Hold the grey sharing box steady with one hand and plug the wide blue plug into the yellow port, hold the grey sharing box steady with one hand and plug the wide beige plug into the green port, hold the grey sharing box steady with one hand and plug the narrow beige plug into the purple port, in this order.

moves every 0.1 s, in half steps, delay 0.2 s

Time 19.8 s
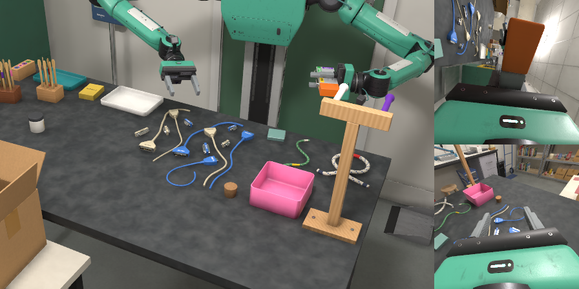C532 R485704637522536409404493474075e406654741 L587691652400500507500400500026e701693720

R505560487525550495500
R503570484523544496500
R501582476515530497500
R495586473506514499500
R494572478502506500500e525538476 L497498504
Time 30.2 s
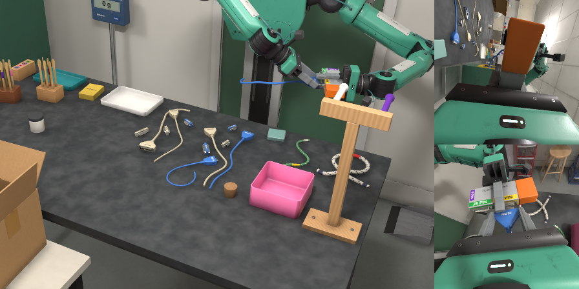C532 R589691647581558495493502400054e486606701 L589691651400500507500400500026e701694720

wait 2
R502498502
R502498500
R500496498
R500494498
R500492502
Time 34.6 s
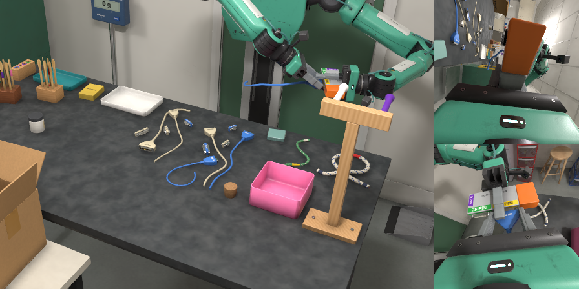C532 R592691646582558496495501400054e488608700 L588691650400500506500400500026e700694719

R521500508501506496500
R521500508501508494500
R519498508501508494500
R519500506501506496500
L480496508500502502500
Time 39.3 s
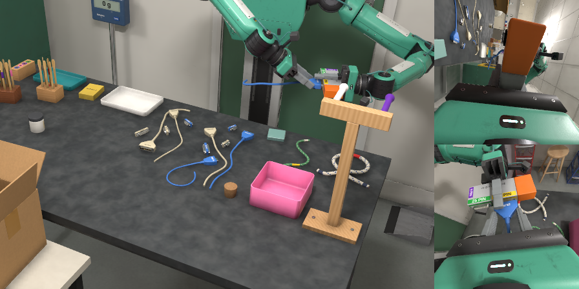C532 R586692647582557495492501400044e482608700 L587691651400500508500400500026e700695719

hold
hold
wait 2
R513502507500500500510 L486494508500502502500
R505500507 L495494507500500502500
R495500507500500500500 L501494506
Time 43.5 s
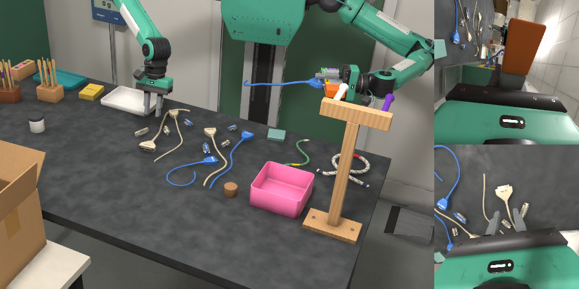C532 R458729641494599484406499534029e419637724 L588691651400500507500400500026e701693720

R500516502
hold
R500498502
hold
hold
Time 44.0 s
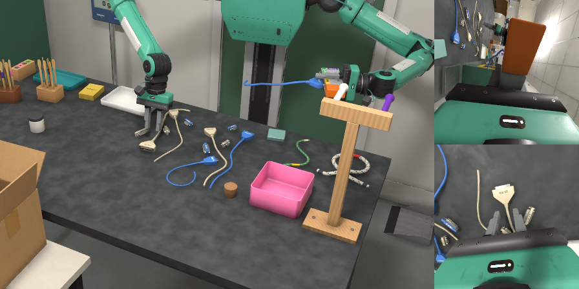C532 R458737641494598484406499533029e420641723 L589691651400500507500400500026e701693720

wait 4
R502498502
hold
R500498502
hold
hold
R498508500
R498520500498496498500
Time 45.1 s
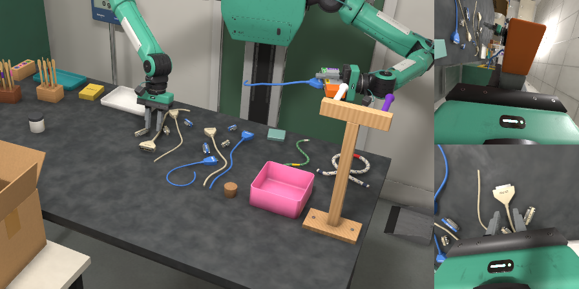C532 R458737641494598484406499533029e420641722 L589691651400500507500400500026e701693720

R496534497
R494540497500496500500
R498538500
R500530500
R498522500
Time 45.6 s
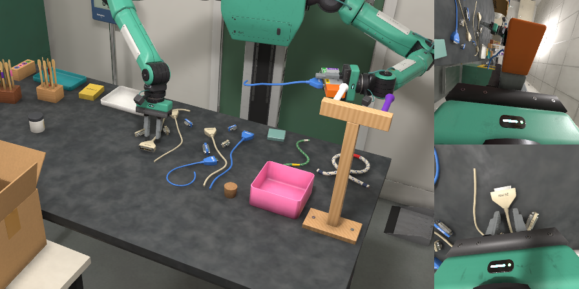C532 R458746640495598484405500531029e421646721 L589691651400500507500400499026e701693720

R498512502
R500506502
hold
hold
hold
R500500502500500500471
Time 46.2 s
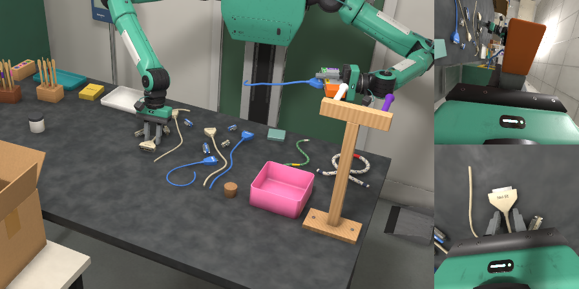C532 R457750640495598483405500531029e421648720 L589691651400500507500400500026e701693720

hold
hold
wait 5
R499486504
R499458504
R500422502
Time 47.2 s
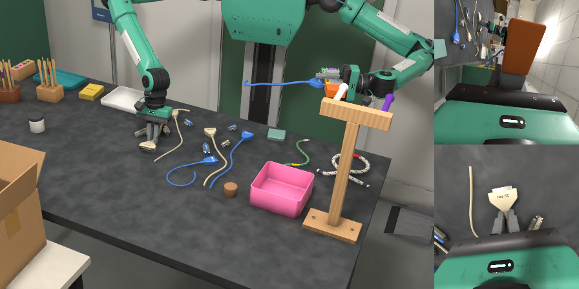C532 R458750640495598484405500531010e421648720 L589691651400500507500400500026e701693720

R500396502
R499382504
R500380502
R500380502
R500382502e500450518
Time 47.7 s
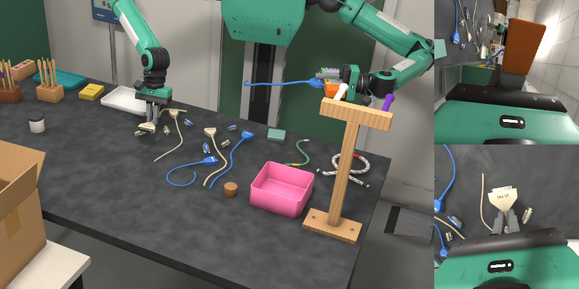C532 R458725640495598483405500530010e418636726 L589691651400500507500400500026e701693720

R500378502e505448517
R502378502e507452516
R513386507500494500500e510458510
R537396509500482500500e516460501
R564422515500468500500
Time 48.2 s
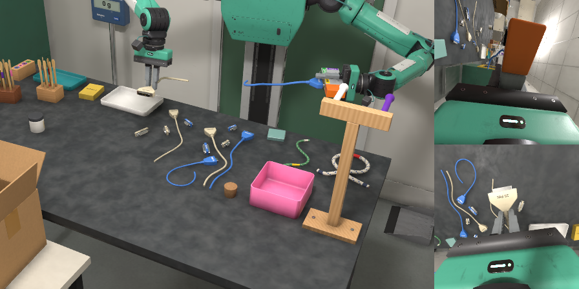C532 R458693640495598483405500530010e418622732 L589691651400500507500400499026e701693720

R592460520502456500500
R608488523502448498500
R614496522502446498500
R613496524500446498500e534494464
R613494526500446500500e538492463
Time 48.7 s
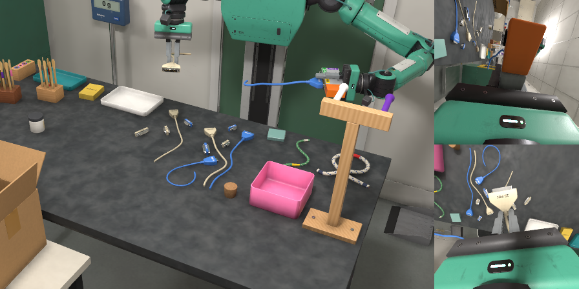C532 R480679645501599483400500492010e424618727 L589691651400500507500400500026e701693720

R611492526500446500500e541498459
R613494526502446498500e546502454
R612496524502446498500e550502453
R609496525500446500500e554504453
R611494528500446500500e560506453
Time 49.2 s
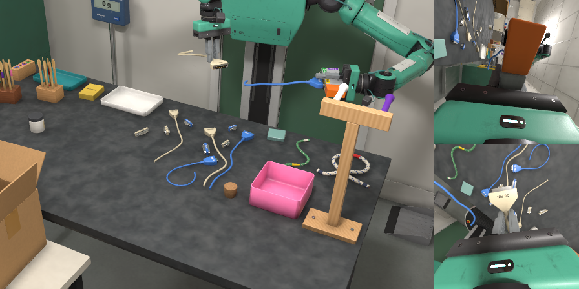C532 R512678651509599487417501444010e436616716 L589691651400500507500400500026e701693720

R613494528500444498500e564506451
R609494525500446498500
R611494526500446500500
R611496526502446500500
R610498523502450500500
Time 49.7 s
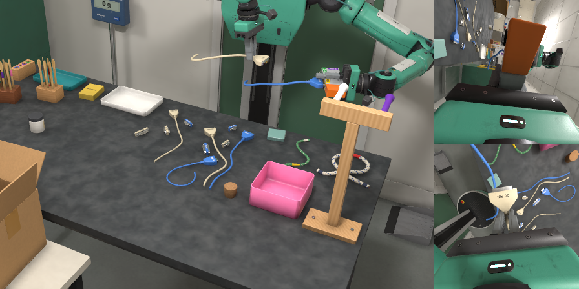C532 R543677658514599494457501410010e455617704 L589691651400500507500400500026e701693720

R606504519500458500500
R602514512500474500500
R588520507500488498500
R565520500498496498500e562510486
R541514500
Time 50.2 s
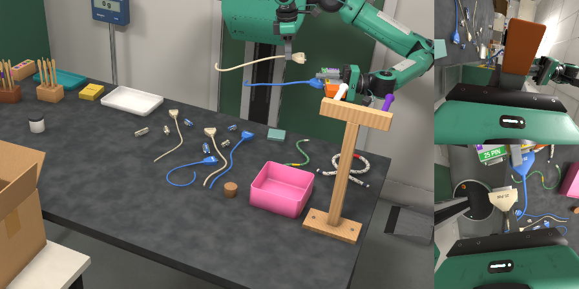C532 R572679663515599501492502400010e479621695 L589691651400500507500400500026e701693720

hold
R502500502
R497498504
hold
hold
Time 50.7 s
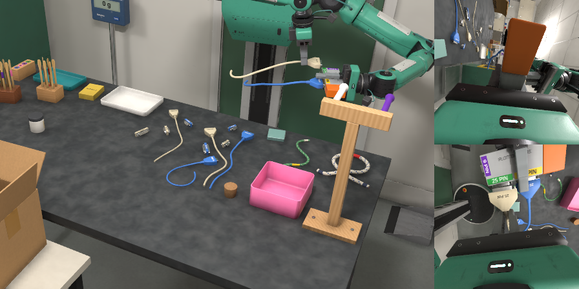C532 R580682662516599501493502400010e484622694 L589691651400500507500400500026e701693720

hold
hold
hold
hold
R493520503500498500500
R487542504502496502500
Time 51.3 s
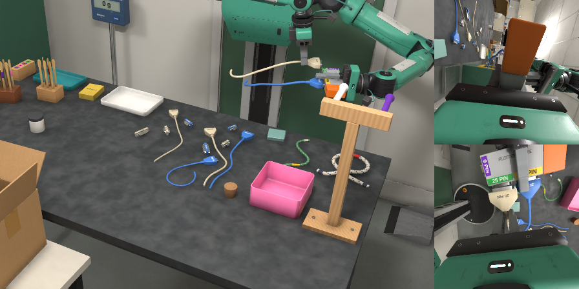C532 R580682663515599501493502400010e484622694 L589691651400500507500400500026e701693720

R489548506502494502500
R493538505502494500500
R501520506502496500500
R505504505
hold
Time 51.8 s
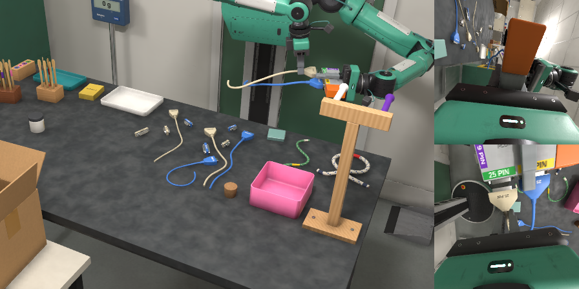C532 R578692663514599503498503400010e483627692 L589691651400500507500400500026e701693720

hold
R498498502
hold
hold
hold
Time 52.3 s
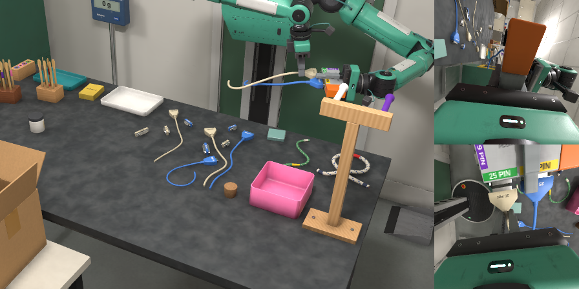C532 R579692663514599503498503400010e484627692 L589691651400500507500400500026e701693720

R502498502498498500500
R504500501
R502498498
R500494498
R500492502
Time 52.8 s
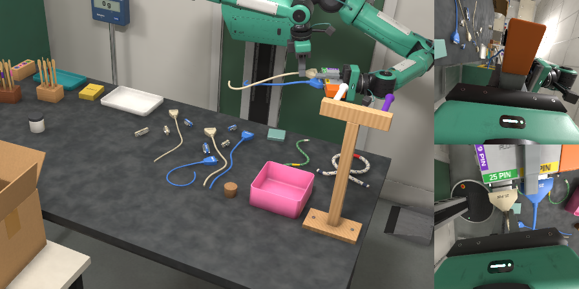C532 R580693663514599503499503400010e485628692 L589691651400500507500400500026e701693720

R499494506
R500496508
R500500508
R499500504 L498498502
R500500500
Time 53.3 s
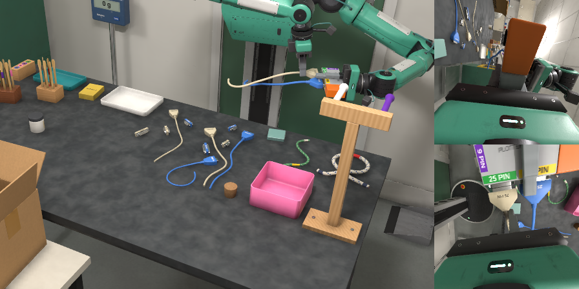C532 R580692663514599502498503400010e485627692 L589691651400500507500400499026e701693720

R502498500
R506498503 L495496503
R507498503 L491496504500496502500
R512498502498500498500 L487496504500494502500
R516498503499500494500 L481496502500492500500
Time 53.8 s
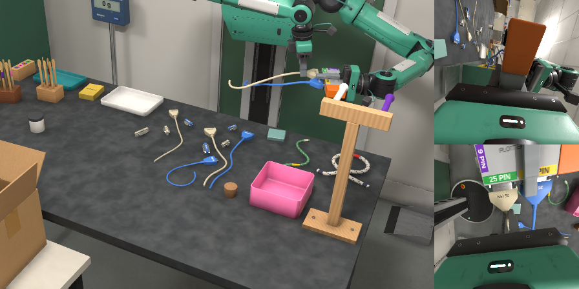C532 R581692663514599503499503400010e486627692 L589691651400500507500400500026e701694720

R518498503 L477496504498490500500
R518496503499498494500 L477498504
R520496504 L477498504500492500500
R519496506500502492500
R519496508498508491500
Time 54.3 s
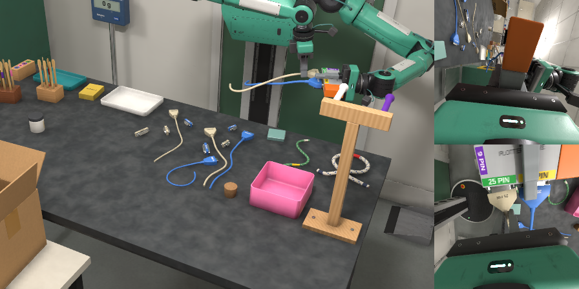C532 R581693662513599503499503400010e487628692 L588691650400500505500400500026e701694720

R518496510498514491500 L476498506500490500500
R518496510500514492500
hold
hold
R516496501499498494500
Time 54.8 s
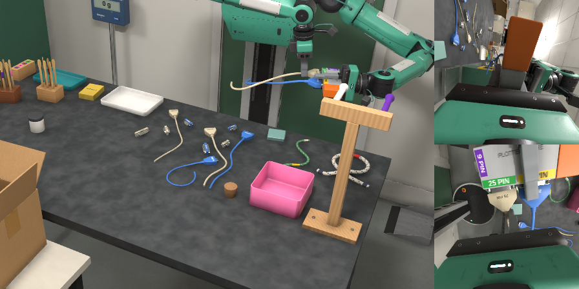C532 R582693664514599502491503400010e486627692 L588691651400500505500400500026e701694720

R516496501499494494500
R516496501497494493500
R514496501497496493500 L480496506
R510494502499496496500 L489496506500498500500
R504494503498498498500 L497496507500502500500
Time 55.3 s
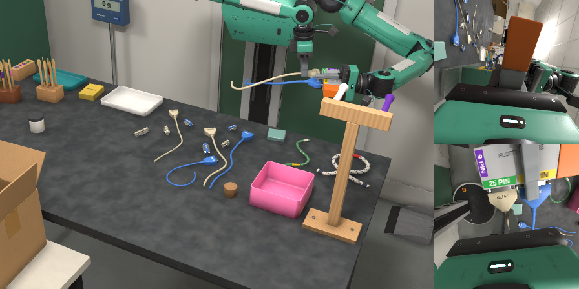C532 R582693663514599502493503400010e486627692 L588691650400500504500400500026e701694720

R498496502 L502498509500504500500
R493496503498500500500 L505500507500506500500
R494496501500500502500
hold
L502498502
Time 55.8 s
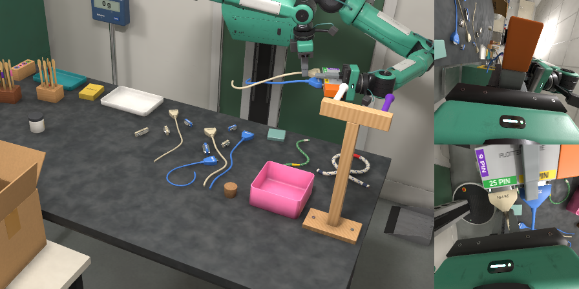C532 R582692663514599502494503400011e486627692 L588691651400500507500400500026e701694720

R497496504 L499498504498500500500
R497496504498500500500
hold
hold
R504496503500502498500 L493498503500498500500
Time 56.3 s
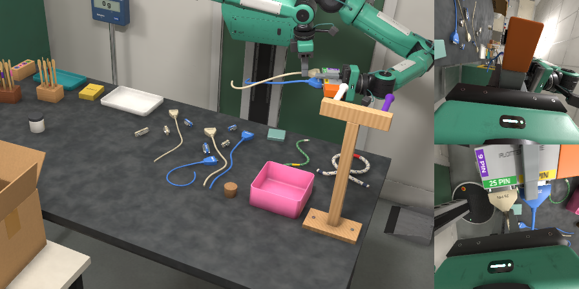C532 R582692663514599502495502400011e487627692 L588691651400500506500400500026e701694720

R509496506500506498500 L489498502500494500500
R513496507499508496500 L483496503500492500500
R517496507497508493500 L477496504500488500500
R519496506498508491500 L475496503
R519496506500506492500 L475498505500490500500
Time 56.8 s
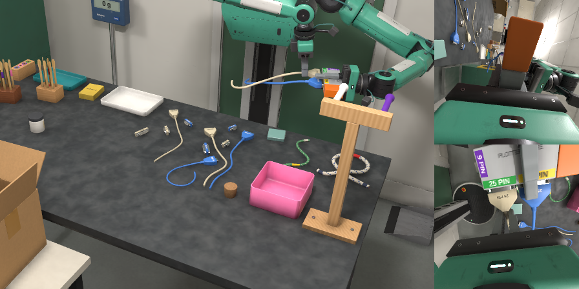C532 R582692664513599501491503400011e487626692 L588691651400500506500400500026e701694720

hold
hold
R520496502498496491500 L476496506
R518496500498494491500
R518496500498494491500
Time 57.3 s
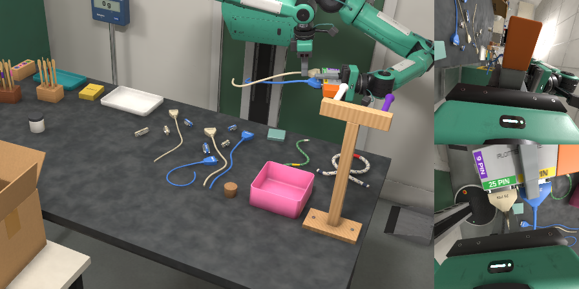C532 R582692664513599501487503401011e487626692 L588691650400500504500400499026e701694720

R518496500498494491500
R512496500499496496500 L486498508500498500500
R508496502498498498500 L494498509500502500500
R502496502498498498500 L498498508498504500500
R498496502 L498498508
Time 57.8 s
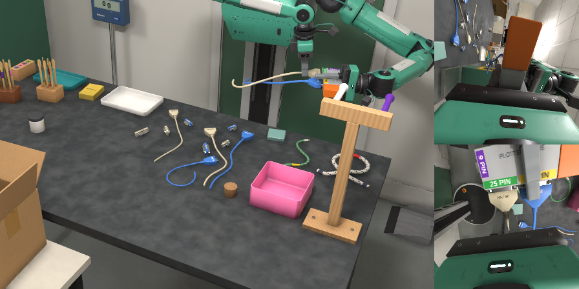C532 R583692664513599502491503400011e487627692 L588691650400500504500400499026e701693720

L499498506
R498494502
hold
L499498504500502500500
hold
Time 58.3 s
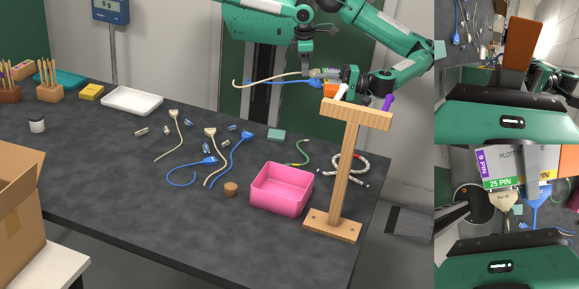C532 R583692664514599502492503400011e487627692 L588691651400500506500400500026e701693720

R498496502
R498496502498500500518
hold
hold
hold
hold
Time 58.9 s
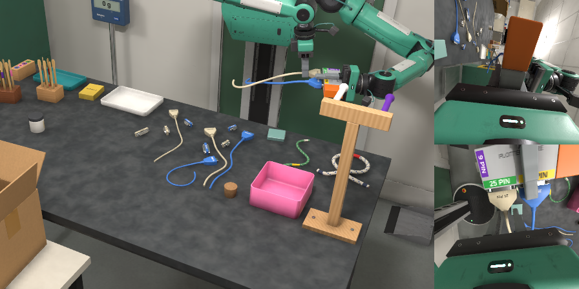C532 R582692664514599501492503400029e487627692 L588691651400500506500400500026e701694720

hold
R497494504
R485470505
R468442508500498500500
R440426513499494504500e457460520
R417430517500486510500e444458526
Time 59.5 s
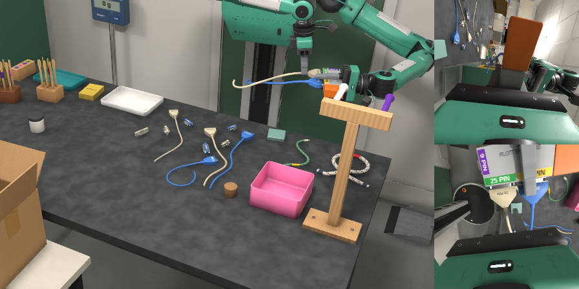C532 R579686664514599501492502400029e483624693 L589691651400500506500400500026e701694720

R407458519499472518500
R403490518497458526500 L495496503500498500500
R403506518496452530500 L479498502500488500500
R403506518494450529521 L457498500500478500500
R399506519493448525500 L437498500500466500500
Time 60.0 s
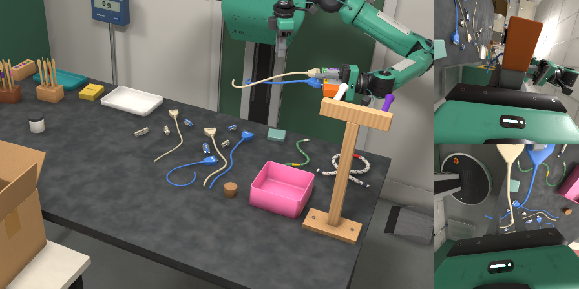C532 R555677668496600500521500402029e469616699 L587691651400500503500400500026e701693720

R397508519495446517500e431496529 L425498498500458500500
R403508518496450511500 L427498498498458500500
R409508515497452507500 L431498499498460500500
R424508514499458504500 L443494501500466500500
R442504513504468501500 L455492501500474502500
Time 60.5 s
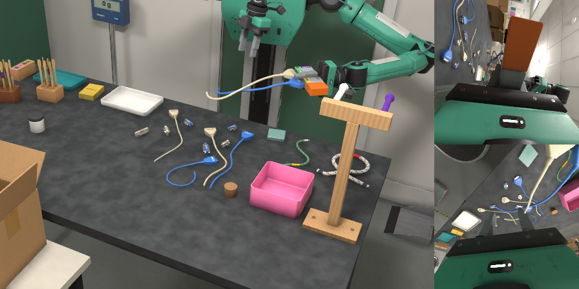C532 R528680671485598488565501424050e449616708 L568692649405500468500400500026e699693715

R453502513506472499500 L463494501498478500500
R453504513507474497500 L465496501498478500500
R442506515511468494500 L455498501500472500500
R427506520518460489500 L436498502500464500500
R416508524525454488500e428538553 L426498502500458498500
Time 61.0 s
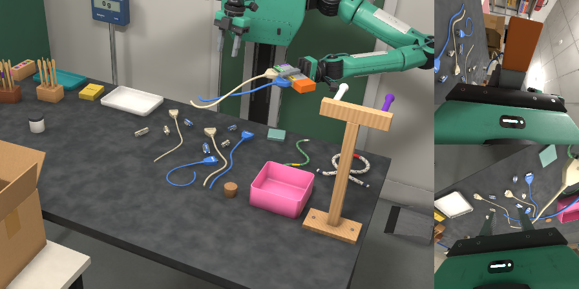C532 R514681674491599490585503447050e433622716 L557691649416499445501400500026e692684699

R411508526529452489500 L424498502500456498500
R417506527533456490500 L428498504498456500500
R423506528538458493500 L434498505498458502500
R428504527541460498500 L446496506500466502500
R428502527543462500500e498504502 L458494504500474502500
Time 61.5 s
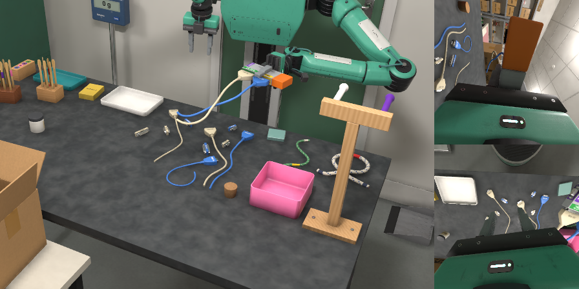C532 R491684680500599517599502487050e418633728 L538692648444500417499400500026e659701679

R432518525541464500500e506478501 L475494505500482502500
R440546523535466501500e507486495
R458576518524476501500e505520487 L500496502
R479604512512490500500e501548482
R493618507e501554482
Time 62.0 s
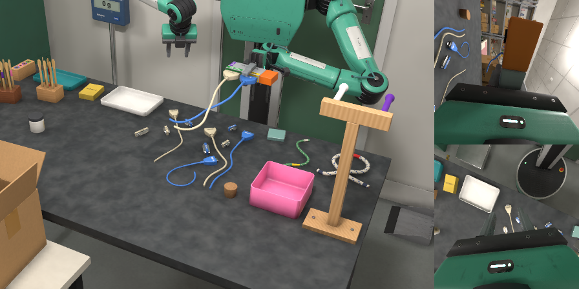C532 R473694686491588547598500519050e417634728 L532692648456500410500400500026e644707677

R499622506500500502500
R501618506
R501608506
R501592506e507542487
R501572504
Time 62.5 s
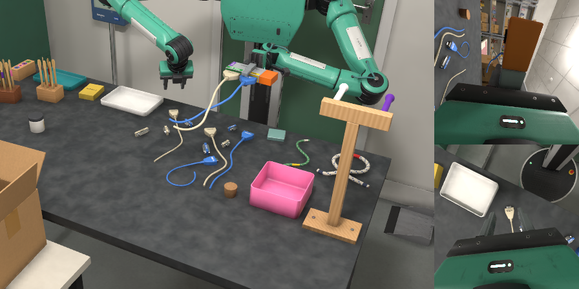C532 R472726687489586549598500520050e417649724 L532692648456500410500400500026e644707676

R502544502
hold
R500500502
hold
hold
